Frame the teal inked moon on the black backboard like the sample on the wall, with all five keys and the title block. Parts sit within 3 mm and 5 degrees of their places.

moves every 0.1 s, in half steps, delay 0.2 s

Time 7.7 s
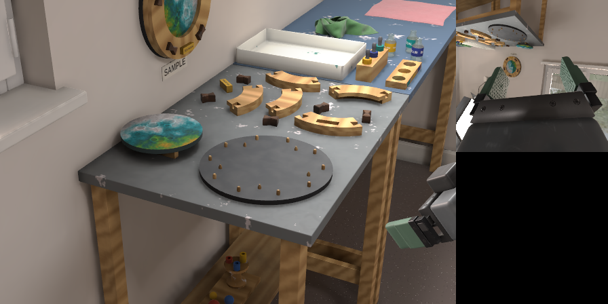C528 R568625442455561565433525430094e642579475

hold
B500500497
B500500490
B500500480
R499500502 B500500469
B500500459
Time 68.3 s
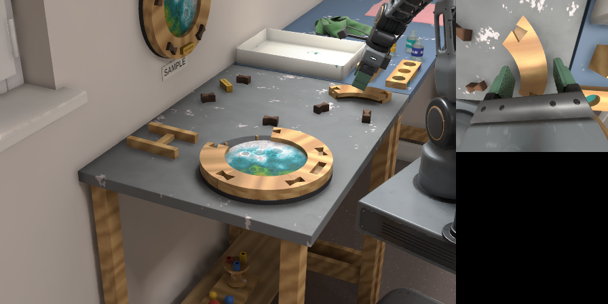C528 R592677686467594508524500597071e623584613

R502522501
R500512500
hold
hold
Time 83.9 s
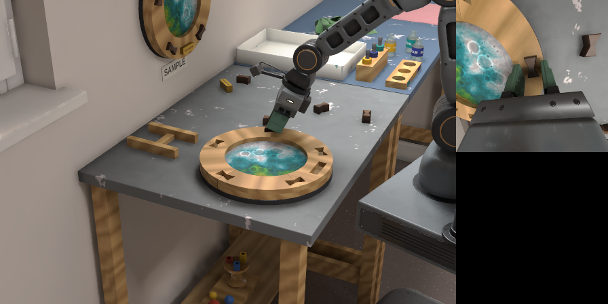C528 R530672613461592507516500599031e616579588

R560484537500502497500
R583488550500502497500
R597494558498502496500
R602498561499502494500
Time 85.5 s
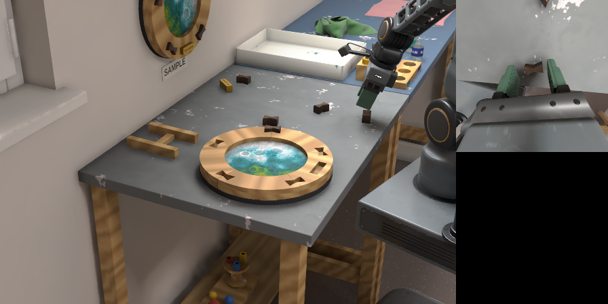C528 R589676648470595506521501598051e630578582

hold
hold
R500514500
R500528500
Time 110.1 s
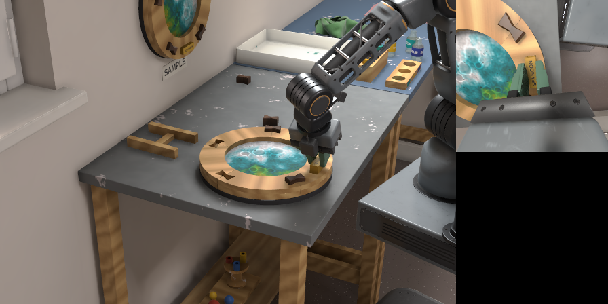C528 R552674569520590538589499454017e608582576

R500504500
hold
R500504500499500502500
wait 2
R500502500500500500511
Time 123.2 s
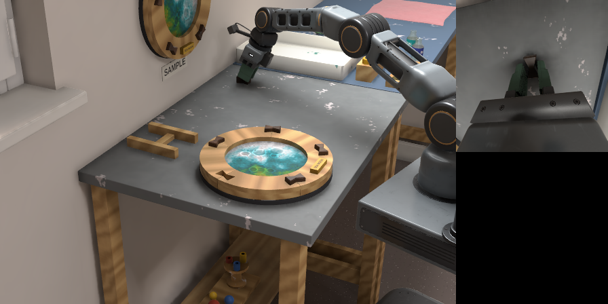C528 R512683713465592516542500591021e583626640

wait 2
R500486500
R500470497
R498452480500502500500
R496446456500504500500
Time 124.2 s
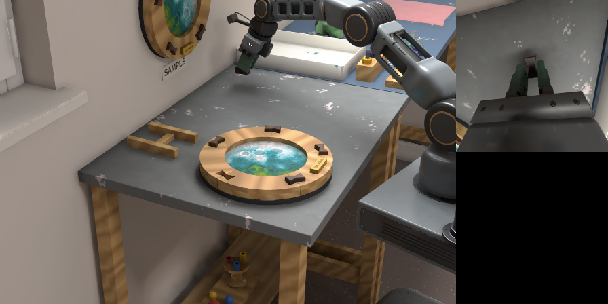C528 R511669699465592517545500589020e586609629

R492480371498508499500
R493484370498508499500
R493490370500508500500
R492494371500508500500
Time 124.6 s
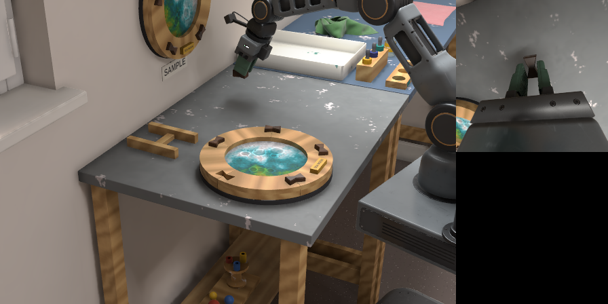C528 R509664672467592520550500587020e591594613

R489496372498508499500
R489498372498508499500
R491500373500508500500
R492500371499508502500
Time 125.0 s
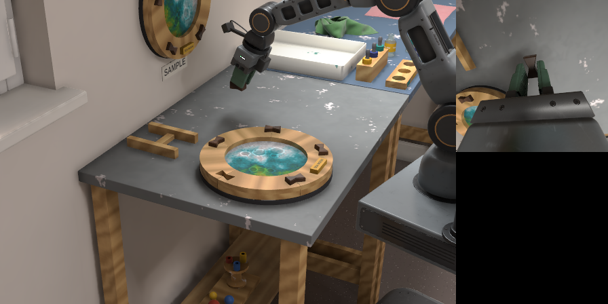C528 R508663649468592522555499584020e595588600

R492500371497508500500
R492500371498508499500
R492502371500508500500
R491504373500508500500
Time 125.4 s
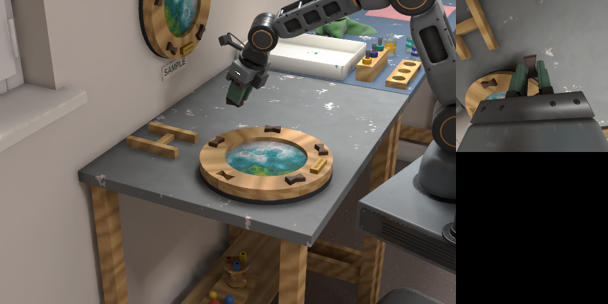C528 R506663619469592524560499580020e598585591

R491506373497508500500
R491506373497508500500
R492508371500508500500
R492510371500508500500
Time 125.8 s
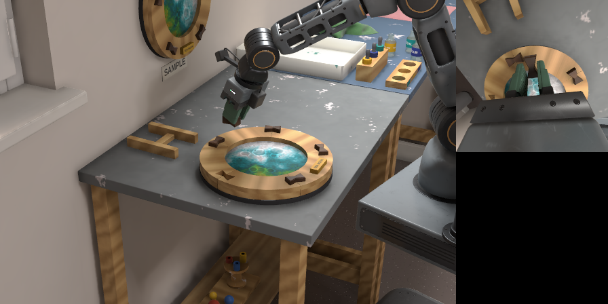C528 R504664593470592526565499576020e597585583

R491512376500508500500
R492512384497508500500
R495516409497506500500
R497518439500504500500
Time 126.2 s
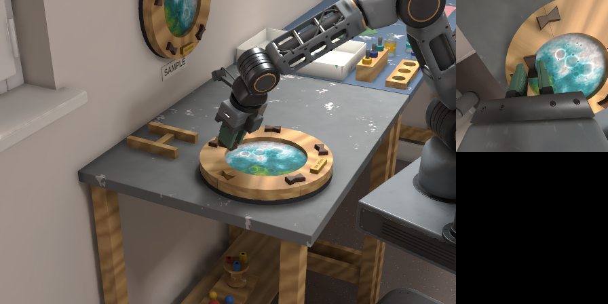C528 R502666567472592528569499572020e592588574

R498522470500502500500
R497522490
R499516502
R500508503
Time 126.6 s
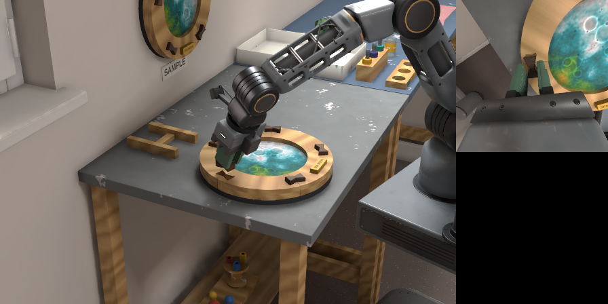C528 R501670559472592529570499571020e589591570

hold
hold
hold
R500504500
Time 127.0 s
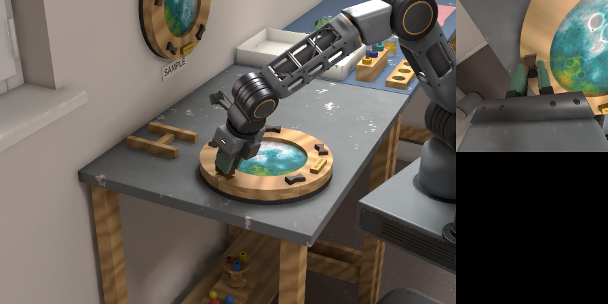C528 R501672559472592528570499571020e588591570

R500508500
R500512500
R500514500
R500516500
R500518500
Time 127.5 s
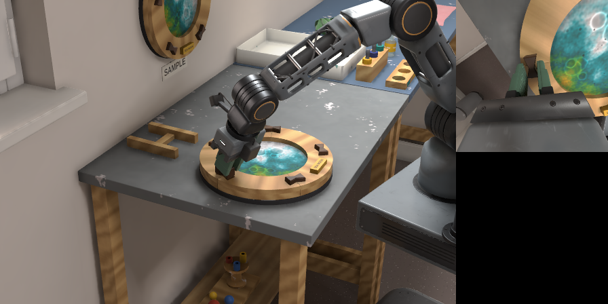C528 R501674559472592528570499571020e587592570

hold
hold
R500502500
hold
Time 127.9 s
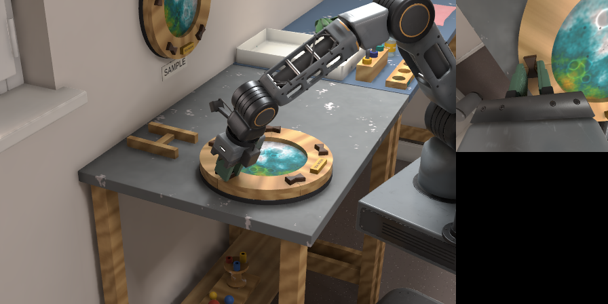C528 R501676559472592528570499571020e587592569

R500502500500500500511
R500500500
hold
hold
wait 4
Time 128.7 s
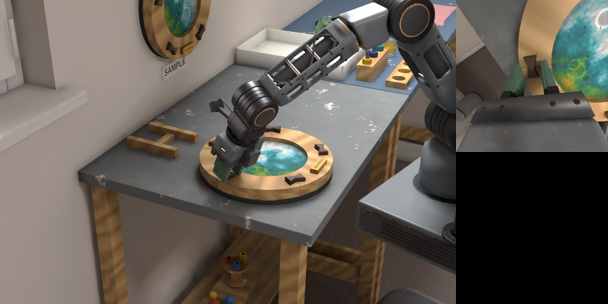C528 R501676559472592528570499571031e587592569

hold
R500484500
R500468500
R500448500
R504434501500500500540
R522422505500500500540
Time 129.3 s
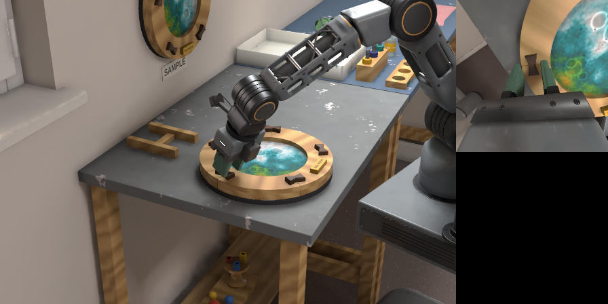C528 R501670559472592528570499571031e589591570

R545420510500500500540
R569428516500500500540
R584442520500500500540
R582460519501500498540
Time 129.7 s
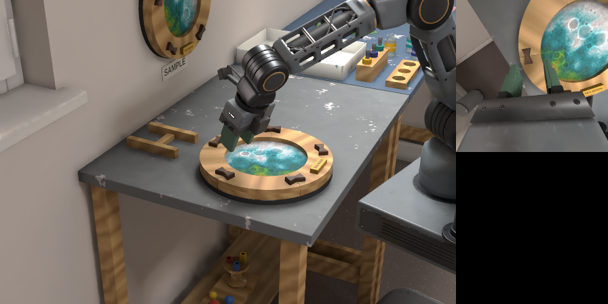C528 R512653561472592528570500571054e600584574

R567476515501500498536
R539490508
hold
hold
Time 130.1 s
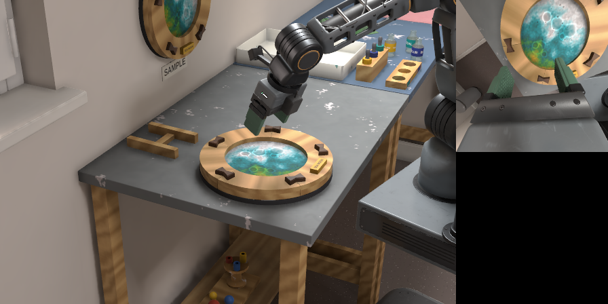C528 R523648563472592528570499571084e613580578

hold
hold
hold
hold
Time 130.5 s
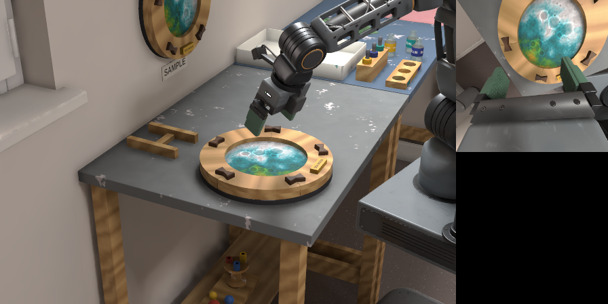C528 R523649563472592529570499571094e613580578

hold
hold
hold
hold
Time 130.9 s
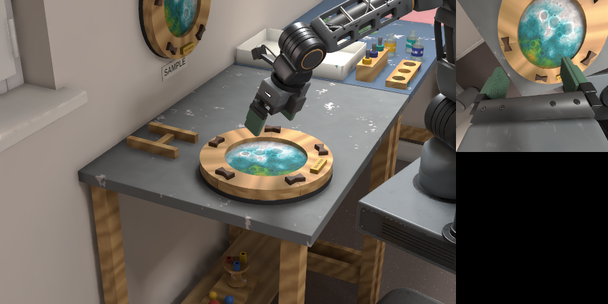C528 R523649563472592529570499571094e613580578

hold
hold
hold
hold
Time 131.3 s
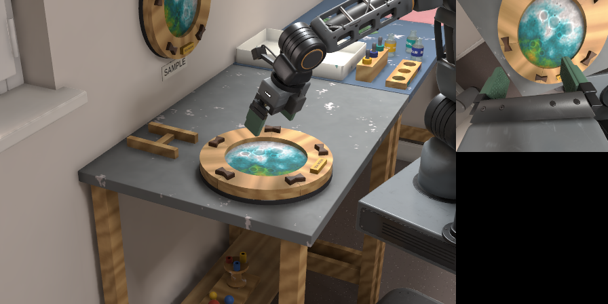C528 R523649563472592529570499571094e613580578

done
